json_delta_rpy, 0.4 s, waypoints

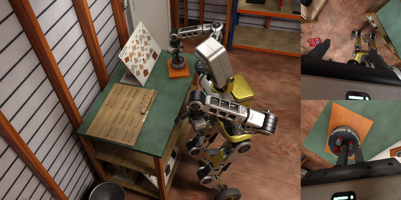R 118 -583 130, 0 0 -100, 91 41 0, 18. L 283 287 466, 0 0 -100, 0 -100 0, 110. Base. Camera 550 981 1527, -9 -66 -75, -97 24 -10

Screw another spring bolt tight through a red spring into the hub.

{"right": {"position": {"x": 0.1, "y": -0.3, "z": 0.2}, "rotation": {"roll": 0.1, "pitch": 0.2, "yaw": 0.6}}, "left": {"position": {"x": 0.1, "y": 0.1, "z": 0.0}}}
